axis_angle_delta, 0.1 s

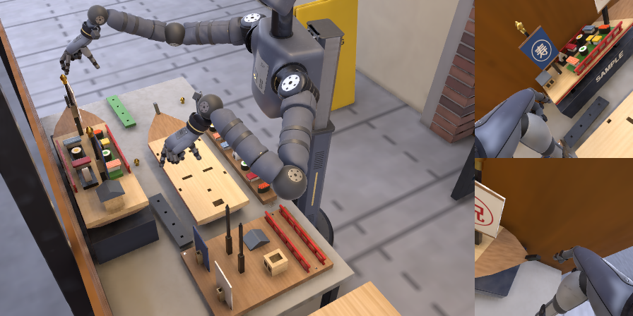R 740 -321 316, 0 0 -100, 100 0 0, 96, tips 15 -12 123, 24 104 125, 6 106 125, -10 40 67, -21 39 60. L 467 261 270, 0 0 -100, -100 0 0, 72, tips 15 12 123, 15 -105 124, 7 -44 74, -10 -40 66, -21 -39 59. Base. Camera 564 1299 1205, -19 -72 -67, -96 27 -1

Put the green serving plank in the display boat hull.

right position: -1.1 -1.6 -2.7; rotation: -0.03 0.05 1.00 1.3; gripper: 8.0; thumb: 0.0 1.2 0.1; index: 0.0 -1.2 0.1; middle: 0.0 -1.2 0.0; ring: 0.0 0.0 0.0; little: 0.0 0.0 0.0
left position: 0.8 0.3 -3.2; rotation: 0.01 0.06 1.00 2.1; gripper: 5.3; thumb: 0.0 -1.2 0.2; index: 0.0 1.7 0.2; middle: 0.0 0.0 0.0; ring: 0.0 0.0 0.0; little: 0.0 0.0 0.0
base: 0.0 0.0 0.0
